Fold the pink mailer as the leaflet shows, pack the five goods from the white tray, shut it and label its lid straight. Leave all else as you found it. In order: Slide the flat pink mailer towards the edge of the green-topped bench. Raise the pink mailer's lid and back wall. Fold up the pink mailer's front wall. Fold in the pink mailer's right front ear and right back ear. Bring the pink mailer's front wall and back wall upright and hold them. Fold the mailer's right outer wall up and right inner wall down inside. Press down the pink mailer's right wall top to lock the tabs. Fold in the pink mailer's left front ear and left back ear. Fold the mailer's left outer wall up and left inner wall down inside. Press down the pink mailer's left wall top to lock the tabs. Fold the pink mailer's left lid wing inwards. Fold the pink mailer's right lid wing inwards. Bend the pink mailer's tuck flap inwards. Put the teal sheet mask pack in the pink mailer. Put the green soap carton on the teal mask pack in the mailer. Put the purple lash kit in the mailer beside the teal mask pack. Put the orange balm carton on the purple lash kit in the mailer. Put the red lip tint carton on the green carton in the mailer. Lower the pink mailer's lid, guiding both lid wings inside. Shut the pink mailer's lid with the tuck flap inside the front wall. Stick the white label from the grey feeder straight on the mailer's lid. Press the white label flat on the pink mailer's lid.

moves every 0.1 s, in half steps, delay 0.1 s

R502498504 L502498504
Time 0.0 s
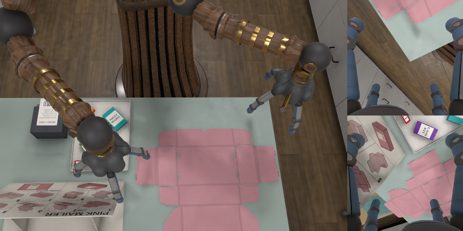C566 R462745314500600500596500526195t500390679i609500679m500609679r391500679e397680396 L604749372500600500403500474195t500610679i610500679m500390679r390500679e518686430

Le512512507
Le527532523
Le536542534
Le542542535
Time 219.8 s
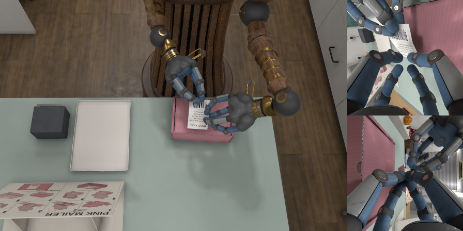C566 R536765382552521417438442447003t500489678i510500680m501512679r490501679e476725539 L542760361427567514560552560020t500520679i519500679m500481679r480500679e585729453

R500498504 L502498504
hold
Rm500485491
hold
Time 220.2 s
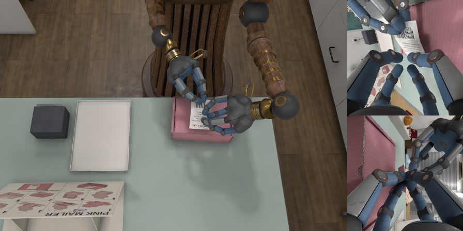C566 R536765382552521417438442447003t500489678i510500680m500512679r490501679e476725539 L542760361427567515560552560020t500520679i519500679m500481679r480500679e585729453

R500500500 L502500499
R498500501
L501500502
hold
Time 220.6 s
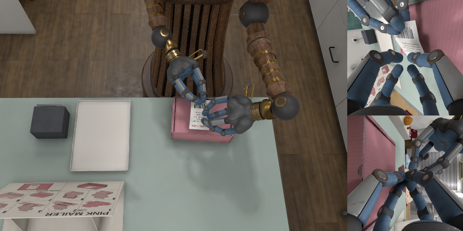C566 R536765382552521417438442447003t500489678i510500680m500512679r490501679e476725539 L542760361427567515560552560020t500520679i519500679m500481679r480500679e585729453

R501498502
L499498503
R498506501 L487504504
R495514503503498501500 L469512509500498500500
R491518504504498500500i486499492r515501491 L461518510
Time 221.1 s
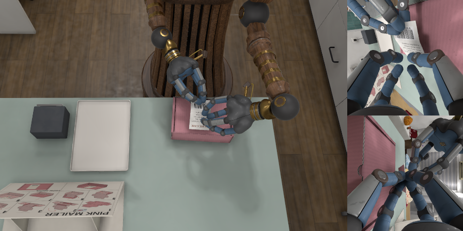C566 R536766382552522417438442446003t500489678i510500680m500512679r490501679e476725538 L540761361427567514560552560020t500520679i519500679m500481679r480500679e584729454

R491518504506498499500 L461518510498498501500
R497514504513498500500 L475524508
R502510504524500499500 L491530504
R502510504531500500500i485499492m501484491 L501532502
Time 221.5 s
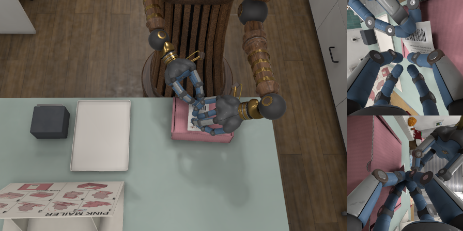C566 R534770382553526419439446442003t500489678i510500680m500512679r490501679e477725538 L533766362427567513559553561020t500520679i519500679m500481679r480500679e584730457

R500510504533500500500t500513493i484499491m501483490r516501490 L504532503
R499506503529500499500t500514491i481499489m501481488r518501488 L502532504
R499502503520500499500t500515490i480499488m501479486r520500487 L501528502
R499500503m501479487 L499526503
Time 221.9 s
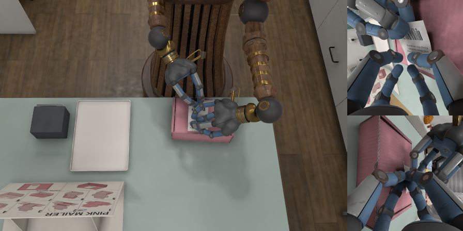C566 R534772383553543427439460432003t500489678i510501680m500512679r490501679e487726537 L533773362427567513559553561020t500520679i519500679m500481679r480500679e585730457

R499498503503500501500t500510494i487499493m501486492r513500492 L499526503
Rt500505498i494500497m500494497r506500497 L500522504
R500498500t500499500i501500500m501500500r500501500
R500498500t500499500m500501500r499500500 Lt500507504r494504503
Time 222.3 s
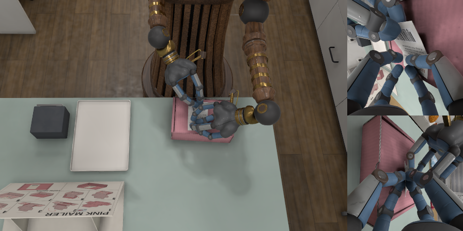C566 R534773383553547429438463430003t500489678i510501680m500512679r490501679e489726536 L533777362426567513559553561014t500514676i519500679m500481679r485497676e585730457

Rt500498500i501500500m500501500r498500500 Lt500509504r493505503
Rt500498499i502500499m500502499r498501499 Lt500510505r492506504
Rt500496499i504500499m500503499r496501499 Lt500512505r491507504
Rt500488500i511500499m500509499r488501500 Lt500513506r490508505
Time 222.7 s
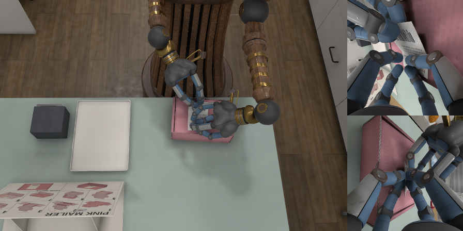C566 R534773383553547429439463430007t500488678i512501680m500514679r488500679e489726535 L533777362427567513559553561014t500514676i519500679m500481679r485496676e585730457

Rt500480501i516499500m500514500r480501500 Lt500514506r489508505
R500496504t500477502r476502501 Lt500514507r488508505
Rt500477504r474504503 Lt500514507r487508506
Rt500481504r477504504 Lt500515507r486507506
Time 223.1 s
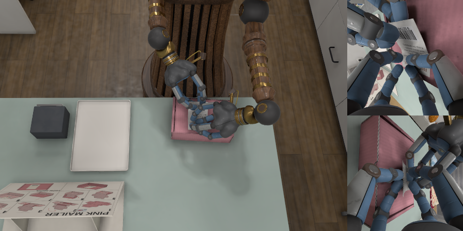C566 R534772381553546429438463430029t500477675i525500679m500526678r481498675e489726535 L533777362427567513559553561016t500516676i519500679m500481679r485499677e585730457

Rt500486502r481499503 Lt500515507r485507506
Rt500501500i492500496m500492497r499498501 Lt500516507r484507506
Rt500516495i484500492m500485493r512495497 Lt500516508r483507507
Rt500522493i480500489m500480490r519495493 Lt500517508r482507507
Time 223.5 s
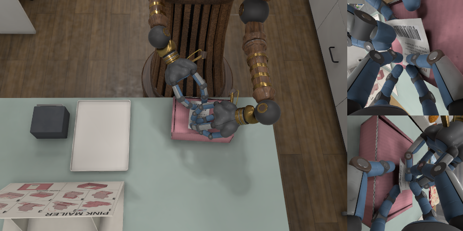C566 R534772382553547429439462430043t500462678i525500678m500525678r470505676e489726535 L533777363426566513559553560017t500517677i519500679m500481679r484500677e585730457

Lt500518508
Ri494500496m500493496r508498496 Lt500518508r481507507
Rt500502500i496501499m500497499r503499499 Lt500519508r480507508
Rt500499502i498501501m500499501r501499501
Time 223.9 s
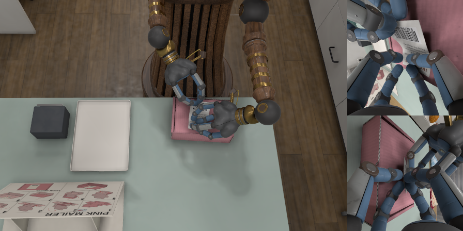C566 R534772383553547429439463430011t500480672i511499670m500511670r484501671e489726535 L533776362426567513559553560017t500517677i519500679m500481679r484500677e585730457

R500498500t500490507i517501509m500518509r486499508 Lt500520508r479506508
Rt500491506i518501508r483499509 Lr478506508
Rr482499509
R499498498m500506502r486499506 Lr477505508
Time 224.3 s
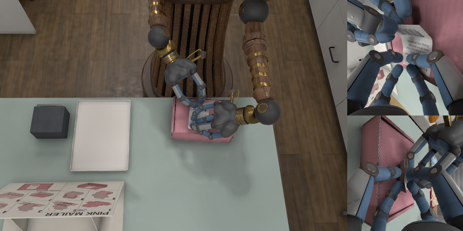C566 R534772383553547429439463430030t500473678i521500677m500523677r477500676e489726535 L533776362426567513559554560018t500518678i519500679m500481679r484501677e585730457

Rr489499504 Lr476505509
hold
R497500499 Lr475505509
Lr474505509
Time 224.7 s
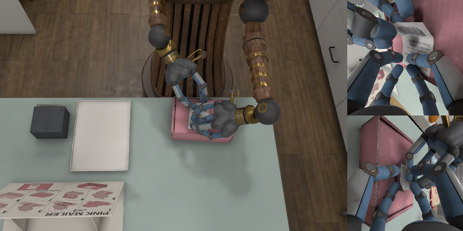C566 R535771382553547429439463430037t500471679i528500679m500528679r470500680e489726535 L533776362426566513559554560018t500518678i519500679m500481679r483501677e585730457

R498500496r494500501
Lr473504509
Rr496501501 Lr472504509
Rr497501501 Lt500520507
